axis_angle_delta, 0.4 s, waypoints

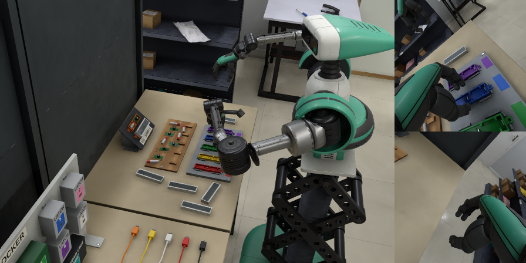R 460 -409 956, 0 0 -100, 100 0 0, 40, tips 15 20 125, 24 75 126, 7 75 125, -10 41 66, -21 39 60. L 408 -62 891, 0 -2 -100, -4 100 -2, 35, tips 15 -22 124, 23 -72 125, 7 -71 125, -10 -41 66, -21 -39 59. Base. Camera 194 1429 1946, 16 -80 -57, -97 -24 6

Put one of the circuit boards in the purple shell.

right position: 0.0 0.0 0.0; rotation: 0.23 -0.51 0.83 0.2; thumb: 0.0 0.0 0.0; index: 0.0 0.0 0.0; middle: 0.0 -0.1 0.1; ring: 0.0 0.0 0.0; little: 0.0 0.0 0.0
left position: 0.0 0.0 0.0; gripper: 7.0; thumb: 0.0 3.4 -0.1; index: -0.7 -3.4 -0.2; middle: -0.2 2.6 -4.6; ring: 0.0 0.0 -0.1; little: 0.0 -0.1 0.0
base: 0.0 0.0 0.0
